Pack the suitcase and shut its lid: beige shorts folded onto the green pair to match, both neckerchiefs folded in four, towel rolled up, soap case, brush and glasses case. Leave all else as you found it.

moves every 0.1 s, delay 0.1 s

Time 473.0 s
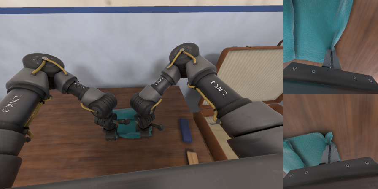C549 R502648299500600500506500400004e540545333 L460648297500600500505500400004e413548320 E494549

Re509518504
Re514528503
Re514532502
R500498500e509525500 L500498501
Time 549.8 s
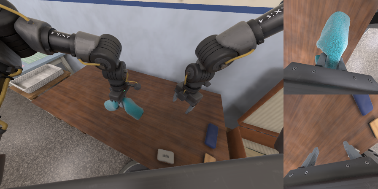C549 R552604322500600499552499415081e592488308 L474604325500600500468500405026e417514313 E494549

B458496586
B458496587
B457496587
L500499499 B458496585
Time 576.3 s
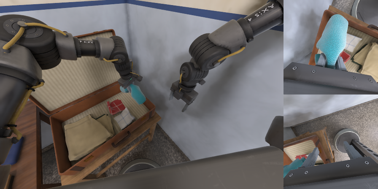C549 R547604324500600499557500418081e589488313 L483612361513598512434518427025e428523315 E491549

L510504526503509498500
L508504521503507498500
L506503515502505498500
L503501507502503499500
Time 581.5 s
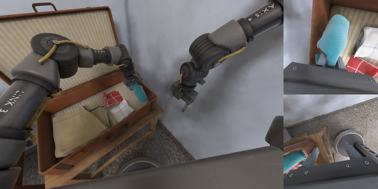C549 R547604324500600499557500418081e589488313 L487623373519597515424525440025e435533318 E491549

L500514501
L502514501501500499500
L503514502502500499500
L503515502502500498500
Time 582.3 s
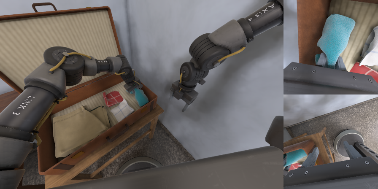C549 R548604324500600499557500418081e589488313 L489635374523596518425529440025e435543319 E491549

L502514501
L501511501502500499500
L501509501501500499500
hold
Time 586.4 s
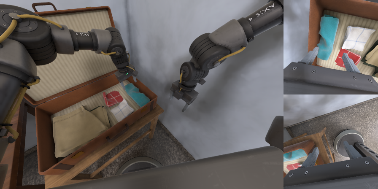C549 R547604324500600499557500418081e589488313 L479604365513598511423517439079e428518313 E491549

L497488496498500502500
L498494498
hold
hold
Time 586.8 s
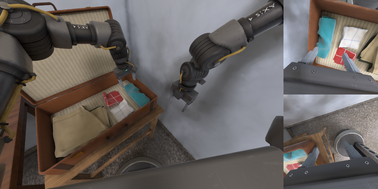C549 R548604324500600499557500418081e589488313 L478599363511599509423514438079e429514312 E491549

hold
hold
hold
B500500503
B500500511
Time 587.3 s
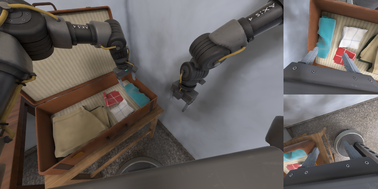C549 R547604324500600499557500418081e589488313 L478599363511599508423513438079e429514312 E491549

B500500524
B500500537
R498499500 L497500499 B500500548
R498500500 B500500559
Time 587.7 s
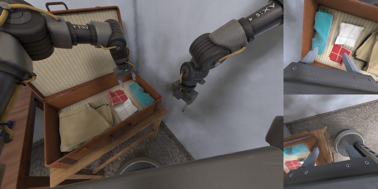C549 R547604324500600499557500418081e590488311 L478599363510599508423513438079e431514313 E491549

R498500500 B500500566
L499499500 B500500572
B500500577
B500500580
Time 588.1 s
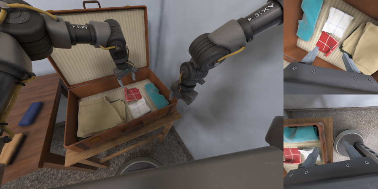C549 R547604324500600499557500418081e591488310 L477599363511599508423513438079e431514314 E491549

B500500579
B500500579
B500500574
B500500569
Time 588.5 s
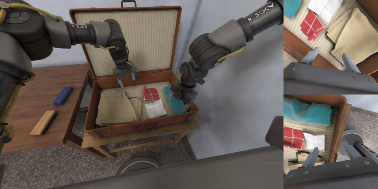C549 R547604324500600499557499418081e591488310 L477599363511599508423514438079e431514314 E491549

B500500560
B499500549
B499500539
L502500500 B500500527
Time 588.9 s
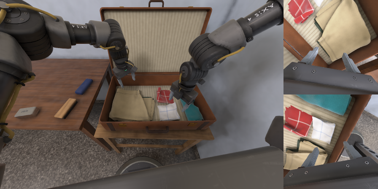C549 R547604324500600499557499418081e590488311 L477599363511599508423514438079e430514313 E491549

B500500514
R502500500 L502500500
hold
hold
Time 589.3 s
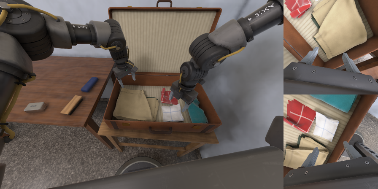C549 R547604324500600499557499417081e589488313 L478599363511599508423514438079e429514312 E491549

L500500500
hold
hold
hold
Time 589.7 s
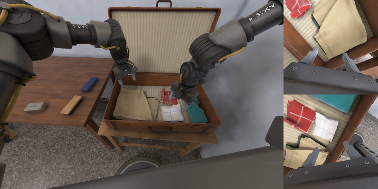C549 R548604324500600499557500418081e589488313 L478599363511599508423513438079e429514312 E491549

L498499499
L489499498500498500500
L478498497499496501503
L464497496498493501500
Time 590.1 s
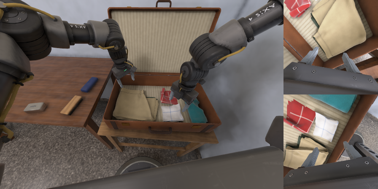C549 R547604324500600499557500418081e589488313 L475599362510599508424513437079e427514312 E491549

L453497494498491501505
L447497492498490501500
L447497491498490502500
L448497490498490502500
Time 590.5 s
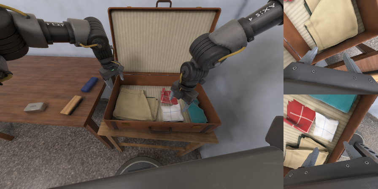C549 R547604324500600499557500418081e589488313 L456598359508599507432510428084e414513309 E491549

L448497490498490502500e466494486
L448498489497490502500e469494485
L448498489497490502504
L449499488498490502500
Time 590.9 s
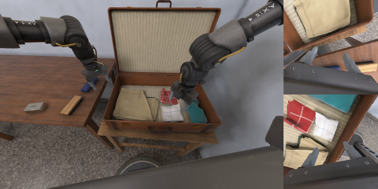C549 R547604324500600499557500418081e589488313 L435597355504600504443506418084e399511303 E491549

L448499488498490502504
L449500487498490502500
L449499487498489502500
L450499487498489502500e476499482
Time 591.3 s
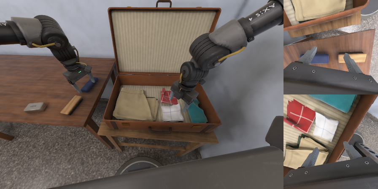C549 R547604324500600499557500418081e589488313 L414597350502600502455503411089e387511296 E491549

L449499487498489501500e477499482
L450500487498489501500
L449501486499488501500
L451502485500487500500
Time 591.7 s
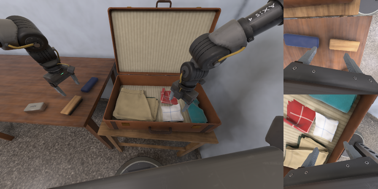C549 R547604324500600499557500418081e589488313 L394597344500600500470500405089e376512289 E491549

L451502484500487500500
L450502483500487500500
L451503482500487501500e480504478
L450504481500487501500e482504479
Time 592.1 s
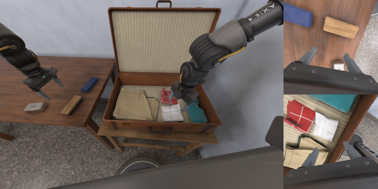C549 R547604324500600499557500418081e589488313 L374598338501600500487500401089e366514280 E491549

L451504481500487501500
L451504480500487500500
L453504481500487500500
L461504484500490500500
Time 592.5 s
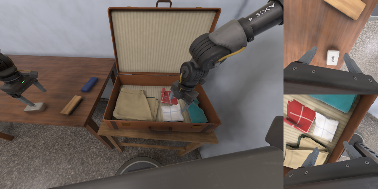C549 R547604324500600499557500418081e589488313 L354599330501600500506500400089e359517271 E491549

L471503488500492501500
L485501493
hold
hold
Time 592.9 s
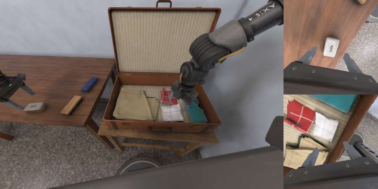C549 R548604324500600499557500418081e589488313 L344600325500600500515500401089e355519266 E491549

hold
hold
L499504500
L498509499500500500493
L498515498
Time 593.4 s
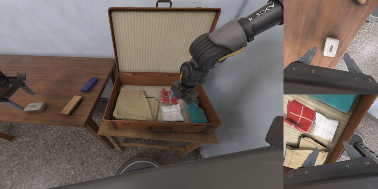C549 R547604324500600499557500418081e589488313 L344601325500600500515500401089e355519266 E491549

L498519497500500500492
L498521497
L498521498500500500497
L499521499
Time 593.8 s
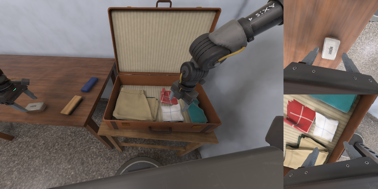C549 R547604324500600499557500418081e589488313 L343608324500600500515500401077e354523266 E491549

L500520500
L500517500
L500512500
L500506500
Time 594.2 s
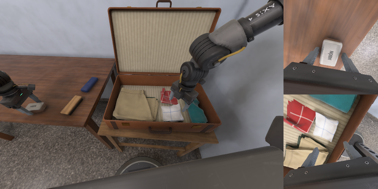C549 R547604324500600499557500418081e589488313 L343616324500600500515500401074e353528267 E491549

hold
hold
L500499500500500500470
hold
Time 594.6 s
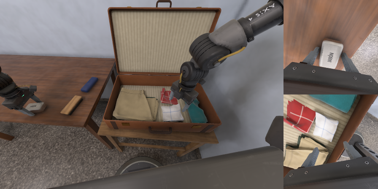C549 R547604324500600499557500418081e589488313 L343618324500600500515500401074e353529267 E491549

L500500500
hold
hold
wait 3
L501489500
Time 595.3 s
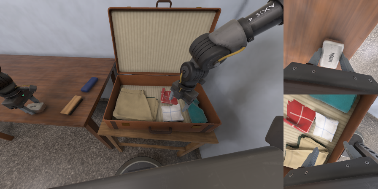C549 R547604324500600499557500418081e589488313 L343617324500600500515500401055e353529267 E491549

L503477501
L508467505500502500500
L514465508500504500500
L526468514500507500500
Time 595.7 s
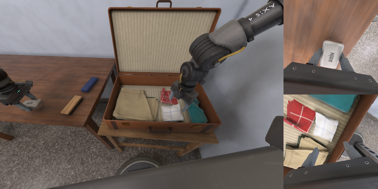C549 R548604324500600499557500418081e589488313 L345608325500600500513500401055e354525267 E491549

L537476518500510500500
L545484520500513500500e518483519
L546490520500514500500
L545494519500515500500
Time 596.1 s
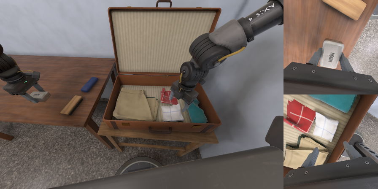C549 R548604324500600499557499418081e589488313 L360599333500600500498500400055e359518272 E491549

L544497518500515499500
L544499518500515499500
L544499517500515500500
L545498517500515500500
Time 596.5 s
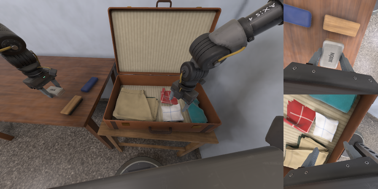C549 R548604324500600499557500418081e589488313 L378598340500600500477500403055e366515280 E491549

L546498516500515500500
L546498516500515499500e526494521
L546499516500515500500e528494521
L546498516500515500500e530495521
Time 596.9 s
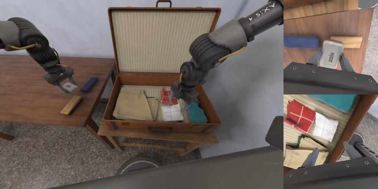C549 R547604324500600499557500418081e589488313 L396598347500600500457500410055e376513289 E491549

L548499515500515500500e531497521
L548499515500515499500e532497520
L547499514500515500500
L539499511500513500500
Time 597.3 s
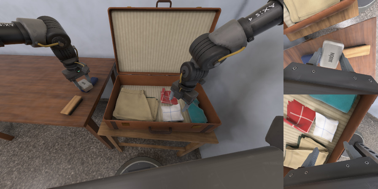C549 R547604324500600499557500418081e589488313 L415598354500600500439500421055e389512298 E491549

L530499508501509500500
L516499504501505499500
hold
hold
